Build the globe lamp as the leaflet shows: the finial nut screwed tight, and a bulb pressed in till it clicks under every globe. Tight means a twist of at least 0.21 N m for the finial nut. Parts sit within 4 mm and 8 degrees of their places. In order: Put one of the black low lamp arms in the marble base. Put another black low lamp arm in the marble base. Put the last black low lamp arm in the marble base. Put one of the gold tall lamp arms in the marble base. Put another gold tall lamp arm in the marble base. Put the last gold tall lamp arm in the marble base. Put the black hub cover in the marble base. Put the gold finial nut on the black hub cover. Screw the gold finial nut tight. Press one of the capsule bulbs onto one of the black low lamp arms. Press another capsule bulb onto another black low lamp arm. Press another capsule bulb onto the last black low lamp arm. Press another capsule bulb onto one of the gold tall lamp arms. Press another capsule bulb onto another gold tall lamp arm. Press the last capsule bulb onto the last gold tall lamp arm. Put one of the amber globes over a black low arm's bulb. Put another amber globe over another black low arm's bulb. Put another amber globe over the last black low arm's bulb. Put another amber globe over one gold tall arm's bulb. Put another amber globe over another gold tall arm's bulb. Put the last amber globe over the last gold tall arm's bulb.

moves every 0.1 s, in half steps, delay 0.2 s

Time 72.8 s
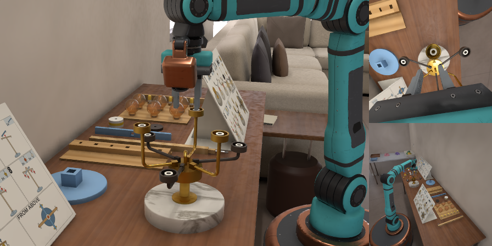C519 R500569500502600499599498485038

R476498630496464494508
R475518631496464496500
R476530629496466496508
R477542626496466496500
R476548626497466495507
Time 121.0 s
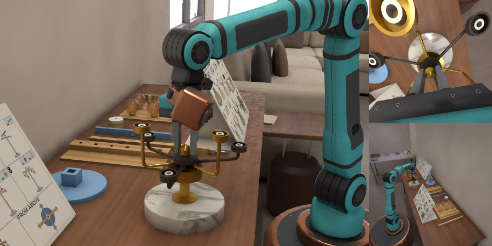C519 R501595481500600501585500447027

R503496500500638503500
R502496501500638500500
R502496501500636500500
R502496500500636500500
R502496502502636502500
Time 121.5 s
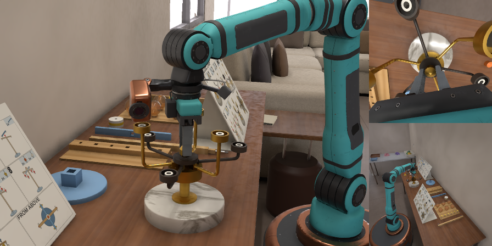C519 R501595481501600500498500400027

R503496501503638501500
R503496501503638501500
R503496500500638500500
R502496501500638500500
R504496502500638500500
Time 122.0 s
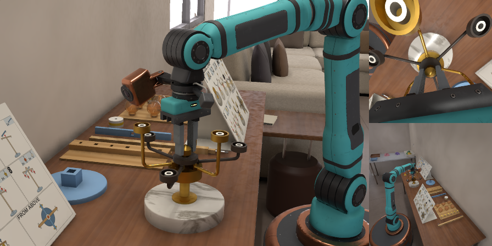C519 R501595481500600500414500450027

R504496501500638498500
R502496500500638498500
R502496502500612498500
R503494501500568500500
hold
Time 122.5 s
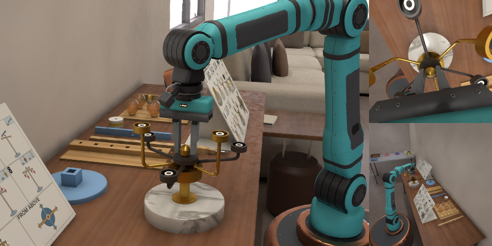C519 R501595481500600500412500548027

hold
hold
hold
R503494500500500500510
hold
hold
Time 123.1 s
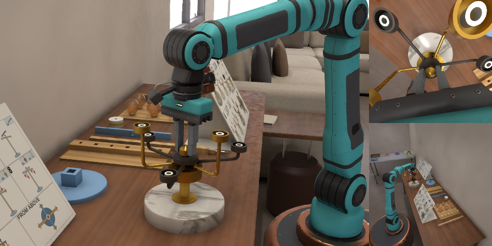C519 R501595481500600500424500564027

hold
R503500500500494500500
R503498500500456500500
R503498500500414500500
R501498502500382500500
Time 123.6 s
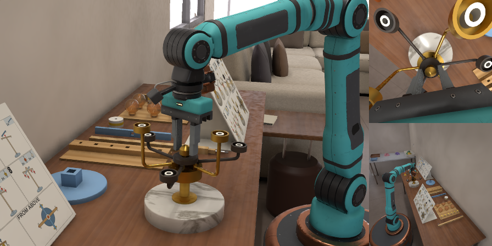C519 R501595481500600500422500563037

R503498501500368500500
R503496501500366500500
R504496502500364500500
R504496502500366502500
R504496501499366502500
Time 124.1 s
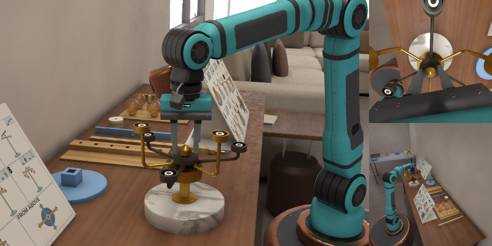C519 R501595481501600500402501480037

R502496501499366502500
R502498501500366500500
R501498502500366500500
R503498501498366501500
R502496501498364501500
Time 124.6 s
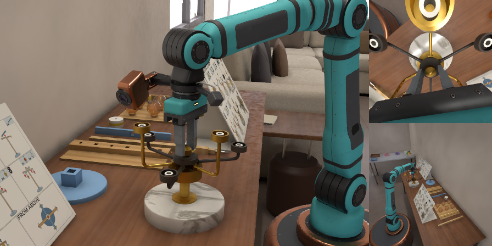C519 R501595481500600501465501406037

R502496502498364500500
R502498500500366500500
R502498501500366500500
R503498499498366499500
R501496501499366499500
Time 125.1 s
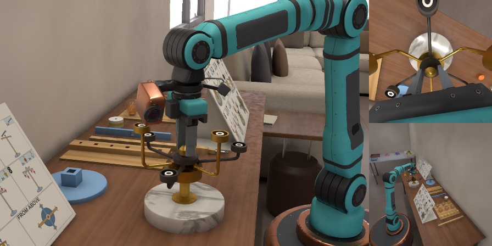C519 R501595481500600501560501420037

R503496500499366498500
R503496501500366500500
R502498502500366500500
R502498500500366500500
R502498500500366500500
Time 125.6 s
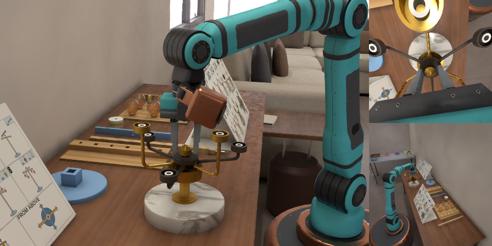C519 R501595481499600500600501508037

R502498501501364498500
R503496502501364498500
R503498500501372499500
R503498501501410502500
hold
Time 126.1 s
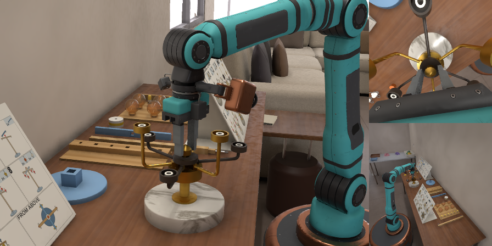C519 R501595481500600499546500589037

hold
hold
hold
R502498500500500500473
hold
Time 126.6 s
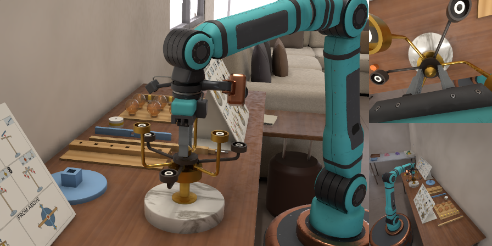C519 R501595481500600500518500598037

hold
hold
R502498502500524500500
R502498502500568500500
R502498502500608500500
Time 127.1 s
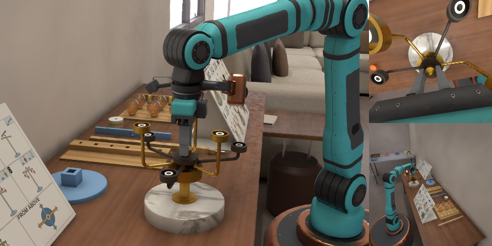C519 R501595481500600500521500598027

R503498501500628500500
R503498501500634500500
R503498500500636500500
R503498500500636500500
R502498501498636499500
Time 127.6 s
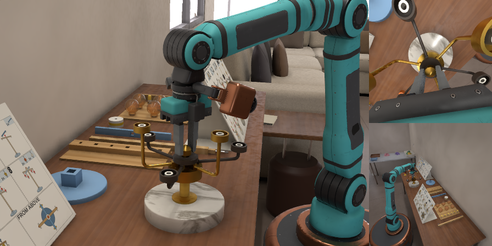C519 R501595481500600501589500545027

R502498500498636500500
R502498500498636502500
R502498502500636502500
R503498501501636502500
R503498501501636502500
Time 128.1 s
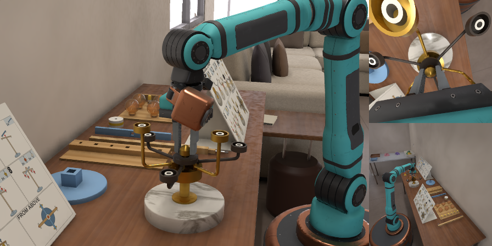C519 R501595481500600500585500448027

R503498500501636501500
R502496501502638501500
R502496501502638501500
R502496500502638502500
R502496502502636502500
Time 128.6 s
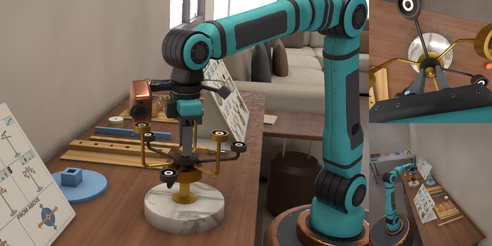C519 R501595481501600500500500400027

R502496502502638502500
R503496501500638500500
R503496500500638500500
R503496500500638500500
R502496501501638498500
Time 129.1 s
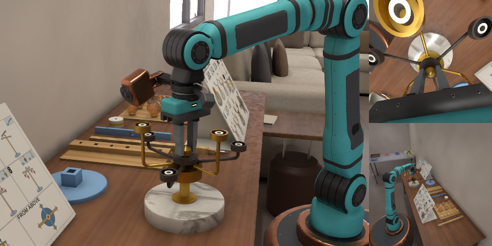C519 R501595481500600499415500447028

R504498501501638498500
R502498502502614500500
R502498502502572500500
hold
hold
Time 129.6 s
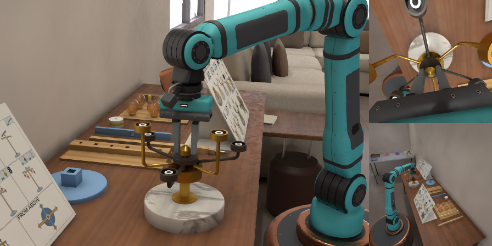C519 R501595481500600500405500531028

hold
hold
R502498499500502500510
hold
hold
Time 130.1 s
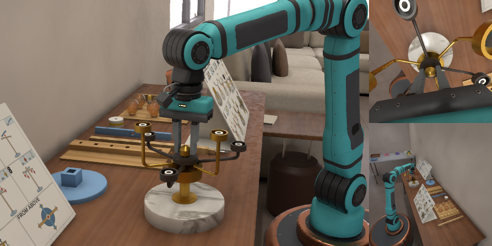C519 R501595481500600500406500535028

R504496500
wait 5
R503498501
R503500501
hold
hold
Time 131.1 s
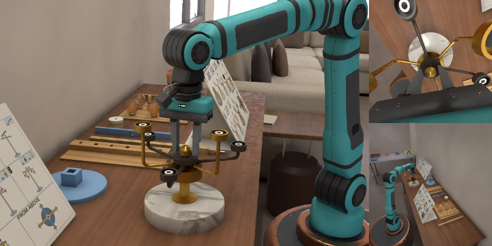C519 R501596481500600500407500536037

hold
R503476501
R503456501
R503442501
R503444501
